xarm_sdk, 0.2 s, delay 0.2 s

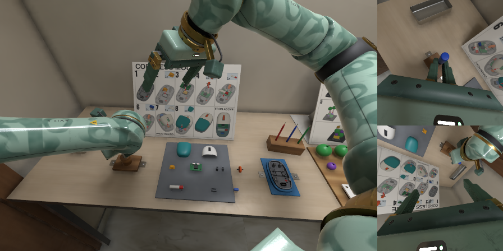R 499 -178 1124, 44 29 -85, -21 95 21, 110. L 563 -17 912, 61 13 -78, 22 -98 1, 12. Base. Head -30 43. Camera 163 -41 1316, 63 -36 -68, -50 -87 0
right.set_servo_cartesian([499.0, -178.1, 1123.9, 166.0, 28.8, -174.4])
right.set_gripper_position(850)
left.set_servo_cartesian([562.6, -17.1, 911.5, 179.6, -38.8, 13.0])
left.set_gripper_position(90)
base.move(0.0, 0.0, 0.0)
head.move(-29.8, 43.2)

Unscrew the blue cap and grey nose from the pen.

right.set_servo_cartesian([499.3, -178.0, 1123.8, 165.9, 28.7, -174.4])
left.set_servo_cartesian([562.3, -19.6, 910.3, 179.3, -38.6, 25.2])
left.set_gripper_position(211)
head.move(-29.6, 43.2)
